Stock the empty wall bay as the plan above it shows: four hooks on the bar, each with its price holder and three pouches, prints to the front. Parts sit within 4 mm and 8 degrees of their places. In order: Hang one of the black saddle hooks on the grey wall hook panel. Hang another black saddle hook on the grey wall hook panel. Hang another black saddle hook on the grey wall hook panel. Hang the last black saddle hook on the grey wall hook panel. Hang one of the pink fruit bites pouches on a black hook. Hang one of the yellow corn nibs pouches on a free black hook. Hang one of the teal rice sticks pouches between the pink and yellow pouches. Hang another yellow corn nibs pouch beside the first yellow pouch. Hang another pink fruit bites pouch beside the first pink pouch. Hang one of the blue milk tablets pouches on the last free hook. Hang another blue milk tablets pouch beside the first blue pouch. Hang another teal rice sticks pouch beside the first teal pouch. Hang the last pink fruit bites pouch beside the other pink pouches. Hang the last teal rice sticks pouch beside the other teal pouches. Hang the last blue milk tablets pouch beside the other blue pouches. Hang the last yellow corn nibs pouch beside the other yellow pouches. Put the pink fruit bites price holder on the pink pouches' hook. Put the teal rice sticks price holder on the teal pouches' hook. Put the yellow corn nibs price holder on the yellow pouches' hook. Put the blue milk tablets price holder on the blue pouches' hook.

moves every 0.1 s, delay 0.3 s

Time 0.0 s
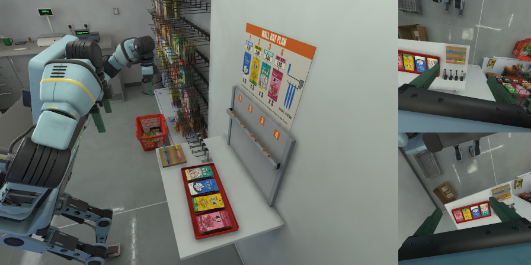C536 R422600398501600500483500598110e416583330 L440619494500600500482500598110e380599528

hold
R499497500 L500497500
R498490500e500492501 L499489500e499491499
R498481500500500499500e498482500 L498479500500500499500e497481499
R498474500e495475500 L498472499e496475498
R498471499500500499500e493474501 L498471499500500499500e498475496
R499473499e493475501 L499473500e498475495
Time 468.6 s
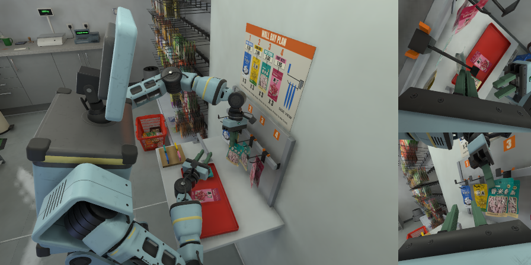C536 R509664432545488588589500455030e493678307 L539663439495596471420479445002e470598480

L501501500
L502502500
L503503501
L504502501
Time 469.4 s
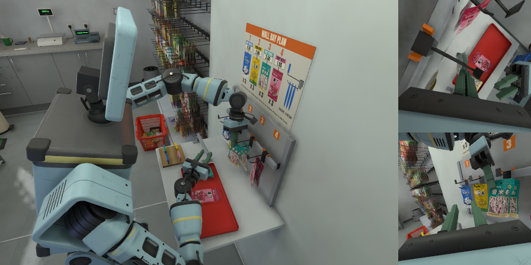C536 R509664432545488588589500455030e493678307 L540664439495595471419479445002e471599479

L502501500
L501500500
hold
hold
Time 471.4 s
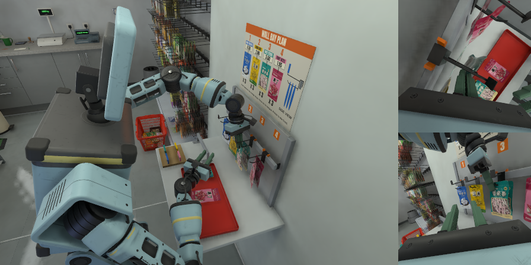C536 R513663430551489585586500448025e493678306 L548667441516596477416501445002e469597481

R530498480498518502500e502500506 L502500501501502498506
R530498480498518502500 L499500500500500500504
R530497481498518502500 L498500499
R529497481499518502500 L497500498500500500506
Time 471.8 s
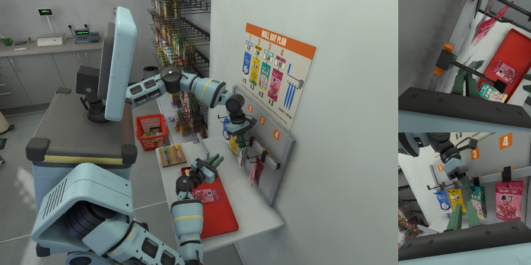C536 R526663422572493569570501428014e493678307 L552667442522595478414508450012e469598481

R529497480499519502500 L497500498
R527498480498518502500 L497499499
R521499485498514502500 L497496500
R514499490499509501500 L497492501
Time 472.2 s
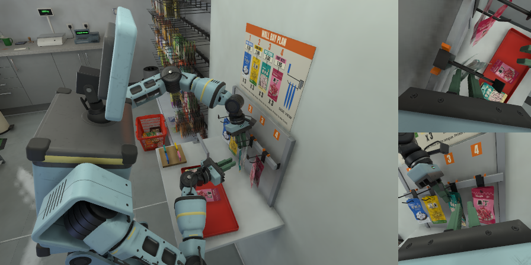C536 R539662414588497548548501412014e493679311 L551667441522595479414509450017e469598481

R507499494 L497485503
R502499498500502500500 L496481504
L496483503e494488502
L497489502
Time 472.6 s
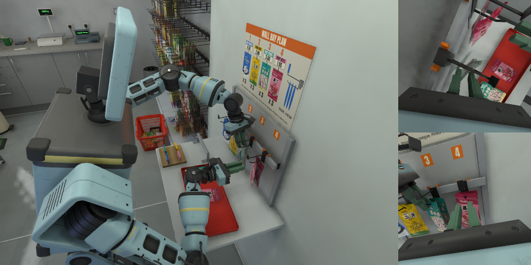C536 R547661408595500532532500405014e494679315 L549665442522595479414509450017e468596482

L498494502
hold
R500500500 L500500500
hold
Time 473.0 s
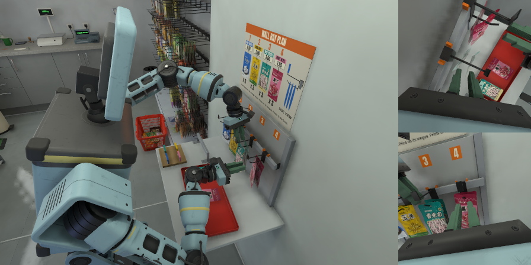C536 R547661408595500531531500405014e494679315 L548658443522595479414509450017e466592483

hold
hold
hold
hold
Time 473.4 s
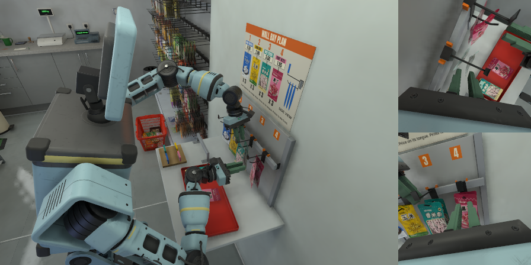C536 R547661408595500531531500405014e494679315 L548658443522595479414509450017e466592484

hold
hold
hold
hold
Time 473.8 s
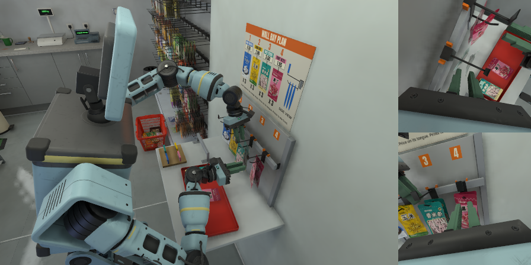C536 R547661408595500531531500405014e494679315 L548658443522595479414509450017e466592484

hold
hold
hold
hold
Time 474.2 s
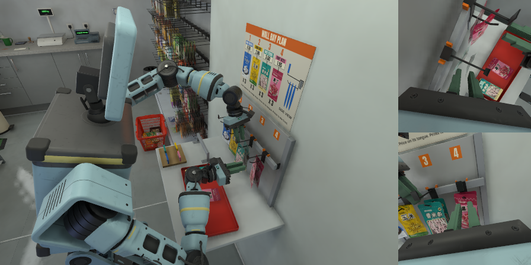C536 R547661408595500531531500405014e494679315 L548658443522595479414509450017e466592484

hold
hold
hold
hold
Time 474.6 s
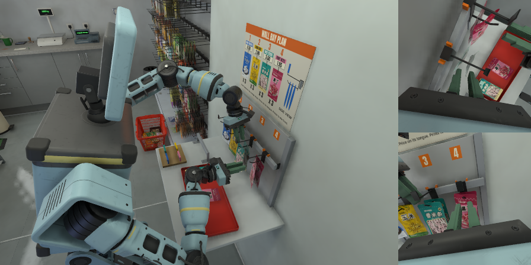C536 R547661408595500531531500405014e494679315 L548658443522595479414509450017e466592484

R504500502 L497493500
R510500503 L494484500
R516500505 L489472500
R520501507 L483467501
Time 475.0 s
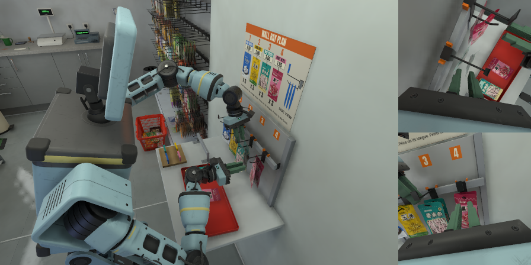C536 R547661408595500531531500405014e494679315 L548658443522595479414508450017e466592484

R518500507 L476471509500501501500
R515500505 L469480518500502502500e475483521
R510500504 L462490526500503503500
R507500503 L459496530500503503500
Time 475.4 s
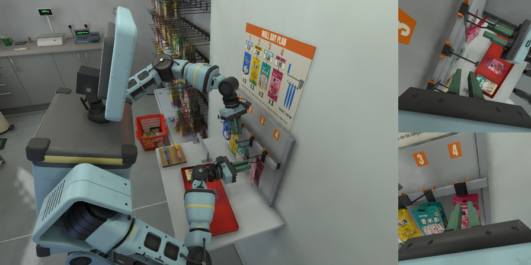C536 R554661411595500531531500405014e495678317 L542646443522595479414509451017e461586486

R506500502 L458501533500503503500
R506500502 L457504533500504503500
R507500502 L457506532500504503500e463504529
R506500502 L458507532500503503500e462506527
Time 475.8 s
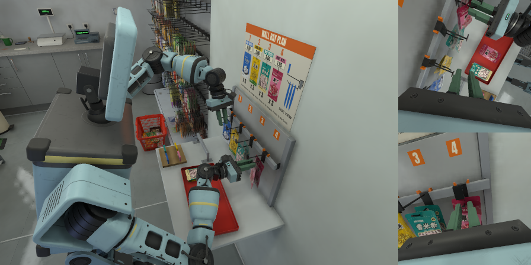C536 R558661412595500531531500405014e497676319 L526642455518596478411506454017e449581498

R504500501 L459509532500503503500e463516528
R502500500 L461510530500503503500e464523527
R499501500 L469509524e471518519
R496500498 L479506516500501502500
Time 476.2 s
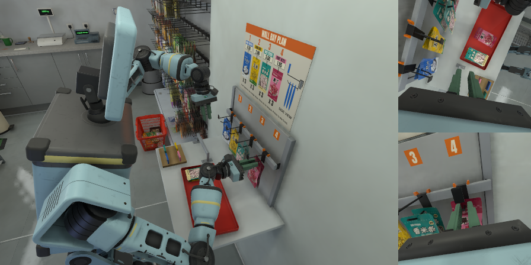C536 R561661413595500531531500405014e498675320 L507644468514596477409503458017e432583511

R490499496 L489502507
R484501494 L497502502
R477500493
R472499492500500501500
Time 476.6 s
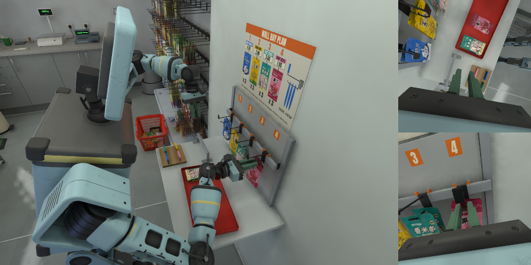C536 R560661413595500531531500405014e498675320 L496647477511597476408501461017e419591520

R471493492499500504500e498502493
R475485492498500507500
R483475494496500513500
R490467497495501518500
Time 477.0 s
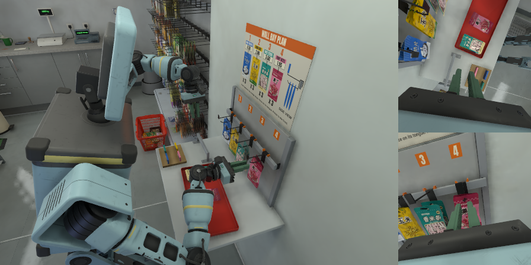C536 R549661409595501531531500405014e495678317 L495648477510597476408500461017e418591520

R498464500493501522500
R504467502492500524500
R512472504492500525500
R516480505493500526500
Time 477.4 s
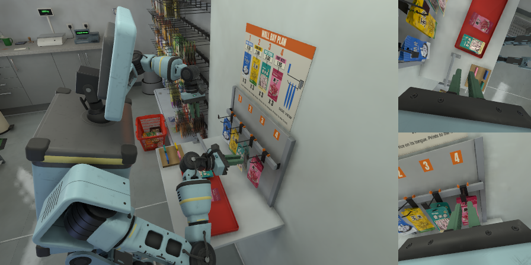C536 R543650407593523530531500405014e499674320 L495648477510597476408500461017e418591520

R519491506493500526500
R520502506492500525500
R519514506492500525500
R516523505493500523500
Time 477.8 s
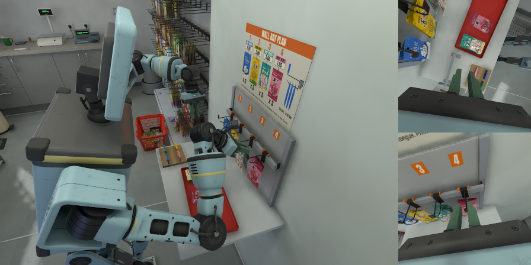C536 R547640408580555526531500405014e507661336 L495648477510597477408500461017e419591520

R510525503495500517500e504488506
R505520501497500511500e505490497
R503510499499501506500e504494496
R501503500500500502500
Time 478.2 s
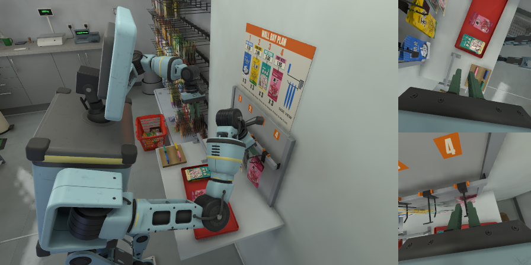C536 R556646411551584517531500405014e510651346 L495648478510597477408500461017e419591520

hold
hold
R498496503
R496492508e502490504
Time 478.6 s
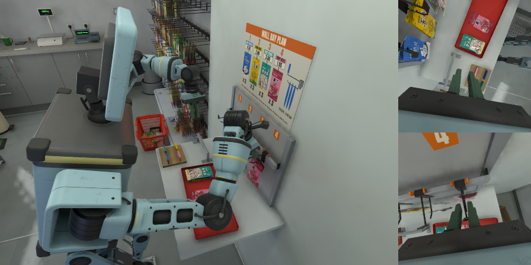C536 R557650411544588515531500405014e511648345 L495648477510597476408500461017e419591520

R492490519e504480508
R489491529e504475513
R487495538e502473519
R487499540e496479525
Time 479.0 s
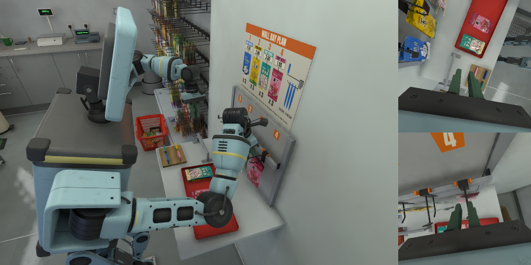C536 R555648414545588515531500405014e512647346 L495648477510597476408500461017e418591520

R489503537e492489527
R492507530
R496510519
R499507510
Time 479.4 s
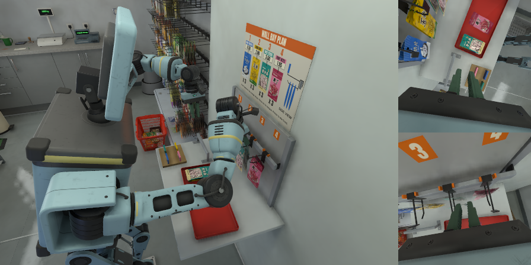C536 R550646430545588515531500405014e512636354 L495648477510597476408500461017e418591520

R500505504
hold
hold
R498504499500500500506
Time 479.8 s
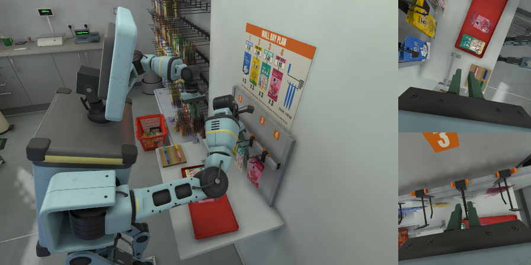C536 R548650437545588515531500405014e509635361 L495648477510597476408500461017e418591520

R495508498500499500500
R493513498500498500500
R492516498500498500500
R495519498
R498518499500499500500
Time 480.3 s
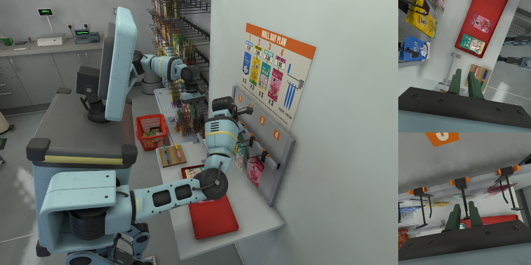C536 R547651437545588515532500405020e509637360 L495648477510597476408500461017e418591520

R502516500
R504512501
R506507502
R507503502
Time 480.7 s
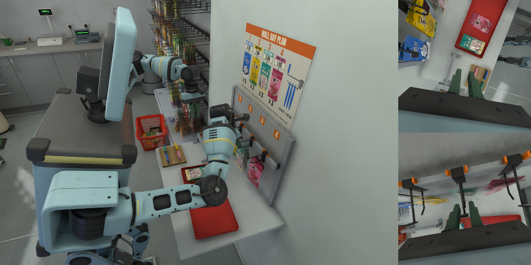C536 R545659436544588516534500406020e509643358 L495648477510597476408500461017e418591520

R507500502
R507500502
R507500502
R507499502
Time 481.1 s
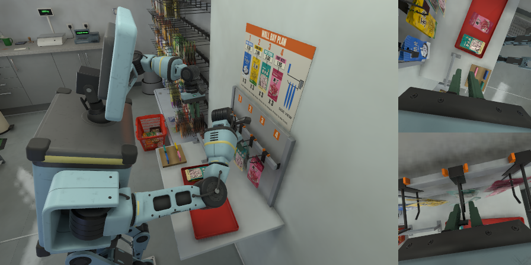C536 R547662437544588516534500406020e508644358 L495648477510597476408500461017e418591520

R506499502
hold
R500500500
R497498499
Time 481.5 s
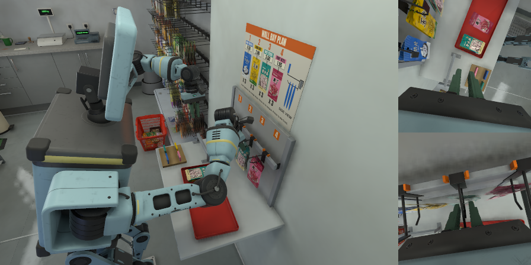C536 R550662438544588516534500406020e508642359 L495648477510597476408500461017e418591520

R495494498
R494489498500501500500
R494481499500502500500
R495476500500502500500
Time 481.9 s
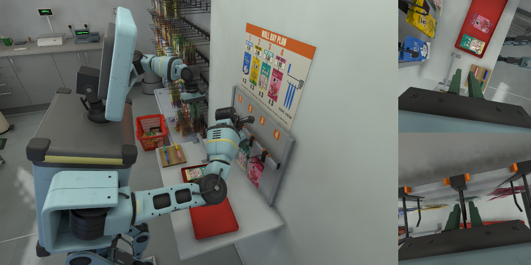C536 R550662438544588516534500406020e508642359 L495648477510597476408500461017e418591520

R496479500500502500500
R498486499
R499493500
R500497500
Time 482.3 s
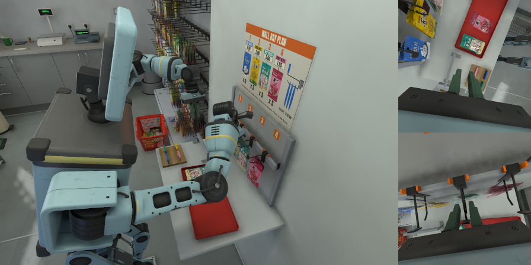C536 R548654437545588515532500405020e509639360 L495648477510597476408500461017e418591520

hold
hold
hold
hold
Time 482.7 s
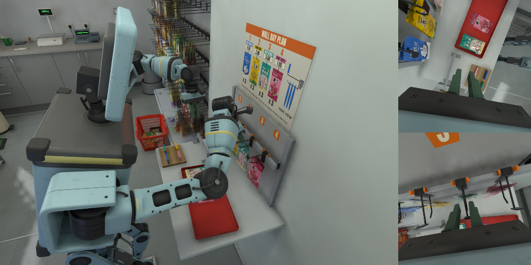C536 R547650437545588515531500405020e509636361 L495648477510597476408500461017e418591520

hold
hold
hold
hold
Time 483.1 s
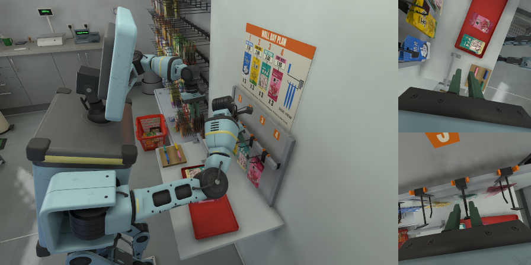C536 R547650437545588515531500405020e509636361 L495648477510597476408500461017e418591520

hold
hold
R500501500
R501504500500499500500
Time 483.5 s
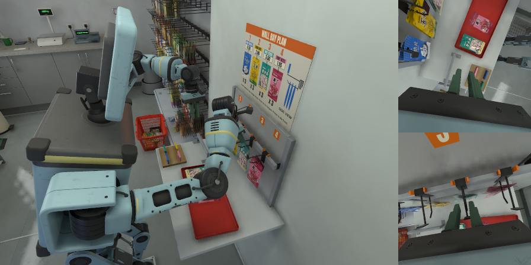C536 R547650437545588515531500405020e509636361 L495648477510597476408500461017e418591520

R501508500500498500500
R502514500500497500500
R502518500500496500500
R502519500
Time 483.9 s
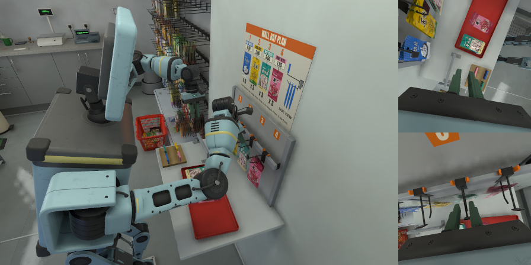C536 R548652437545588515532500405020e509637360 L495648477510597476408500461017e418591520

R502517500
R503513501
R505509502
R507504502
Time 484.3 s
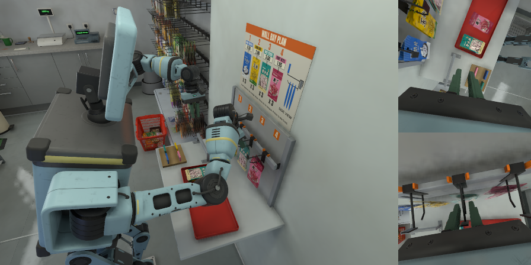C536 R548658437544588517536500407020e509641358 L495648477510597476408500461017e418591520

R507501502
R505499502
R503500501
R500500500
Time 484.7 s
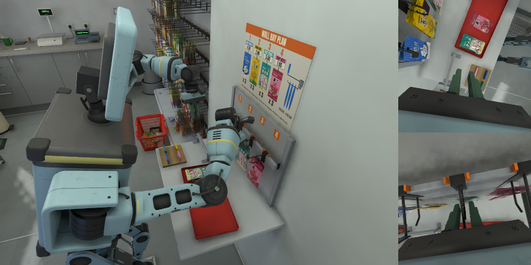C536 R551662438544588517536500407020e509642358 L495648477510597476408500461017e418591520

R497498499
R494494498500501500500
R493488498
R493481498500502500500
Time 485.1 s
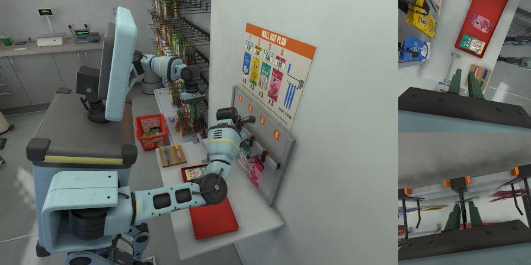C536 R552662438544588517536500407020e509641359 L495648477510597476408500461017e418591520

R493476499500503500500
R494479499499503500500
R496485500499502500500
R499493500
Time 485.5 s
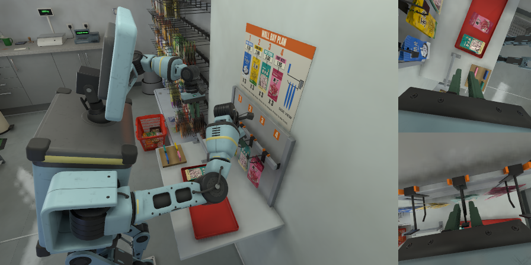C536 R549656437545588516533500406020e509640359 L495648477510597476408500461017e418591520

hold
hold
hold
hold
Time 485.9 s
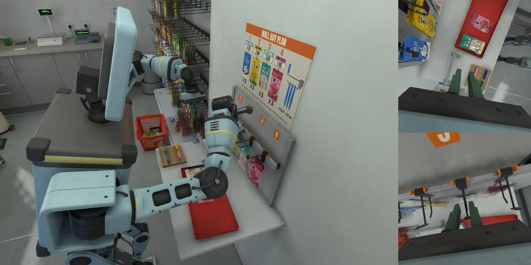C536 R547650437545588514531499405020e509636361 L495648477510597476408500461017e418591520

hold
hold
hold
hold
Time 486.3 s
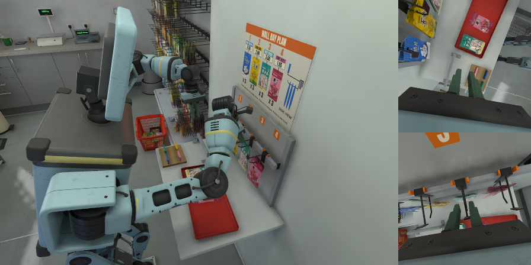C536 R547650437545588514531499405020e509636361 L495648477510597476408500461017e418591520

hold
hold
hold
hold
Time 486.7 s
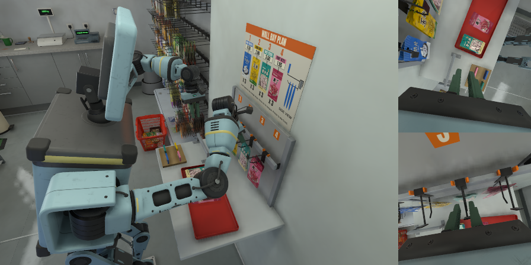C536 R548650437545588514531499405020e509636361 L495648477510597476408500461017e418591520

R495495499
R488489496
R476485491500501502500e503497494
R466486484500501504510e508491486
R458495477499501507500e511490478
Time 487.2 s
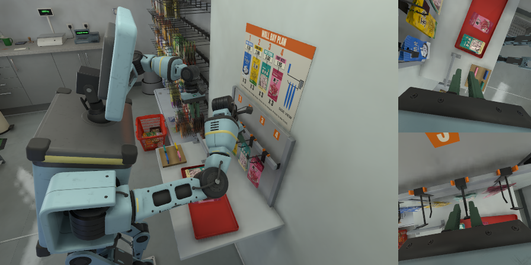C536 R547650437545588514531499405020e509636361 L495648477510597476408500461017e418591520

R455508471497501510500e511495474
R458523469497501511500e510501471
R464533469497502511500e509503467
R471541471497502512500e507502466
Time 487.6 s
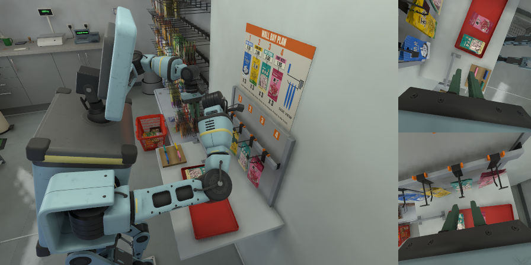C536 R533645430541590514530501405030e512633355 L495648477510597476408500461017e418591520

R477547473497501512500e506501466
R483552476497501511500e505500468
R488555479497502510500e502507474
R492555483497502509500e498519481
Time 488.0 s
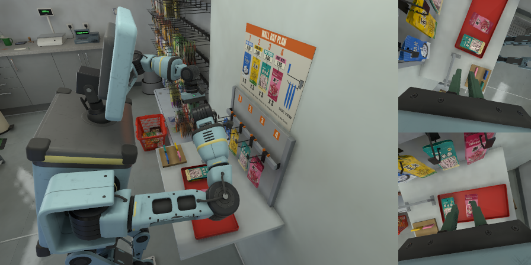C536 R518658417527596509528501404030e516634341 L495648477510597476408500461017e418591520

R493557486497501509500e494528485
R495556489498501509500e492529489
R497553492498501508500
R498543495498501506500
